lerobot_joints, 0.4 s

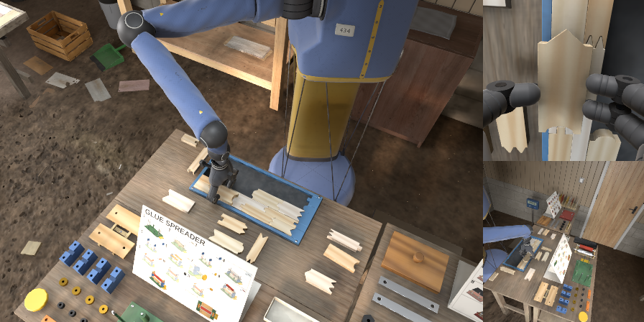R joints 97 71 -121 117 -67 -10 -18, 573 -488 63, 1 -1 -100, -89 46 -1, 44, tips 0 -35 160, 15 32 160, -15 32 160. Torso joints 781. Base. Camera 1330 -368 1326, -58 -3 -81, -4 100 -1
{"j1.pos": 96.7, "j2.pos": 70.7, "j3.pos": -120.7, "j4.pos": 117.1, "j5.pos": -67.1, "j6.pos": -10.0, "j7.pos": -18.4, "grip.pos": 29, "thumb_x.pos": 0.0, "thumb_y.pos": -35.2, "thumb_z.pos": 159.7, "index_x.pos": 15.2, "index_y.pos": 31.5, "index_z.pos": 160.2, "middle_x.pos": -15.2, "middle_y.pos": 31.5, "middle_z.pos": 160.2, "t1.pos": 781.2, "forward.pos": 0.0, "left.pos": 0.0, "turn_left.pos": 0.0}

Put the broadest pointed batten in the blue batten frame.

{"j1.pos": 94.9, "j2.pos": 68.5, "j3.pos": -121.5, "j4.pos": 124.5, "j5.pos": -66.3, "j6.pos": -13.9, "j7.pos": -9.7, "grip.pos": 19, "thumb_x.pos": 0.0, "thumb_y.pos": -29.2, "thumb_z.pos": 157.6, "index_x.pos": 15.2, "index_y.pos": 26.7, "index_z.pos": 158.8, "middle_x.pos": -15.2, "middle_y.pos": 26.7, "middle_z.pos": 158.8, "t1.pos": 781.0, "forward.pos": 0.0, "left.pos": 0.0, "turn_left.pos": 0.0}
